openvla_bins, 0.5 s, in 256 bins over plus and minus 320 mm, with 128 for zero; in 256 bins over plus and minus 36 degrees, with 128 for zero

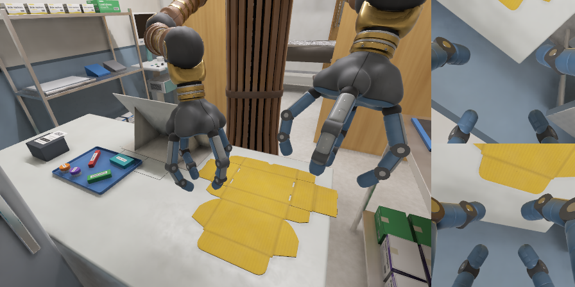R -26 79 505, 14 96 24, 61 11 -78, 65, tips 0 -42 179, 43 0 179, 0 42 179, -42 0 179. L 190 31 378, -30 93 20, 55 -1 84, 109, tips 0 65 179, 65 0 179, 0 -64 178, -64 0 178. Base. Camera 549, -4 -86 -52

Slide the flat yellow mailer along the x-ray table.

128 128 128 128 128 128 86 128 128 128 128 128 128 128 128 128 128 128 128 143 138 141 130 154 128 142 128 128 128 128 128 128 128 128 128 128 128 128 128 128 128
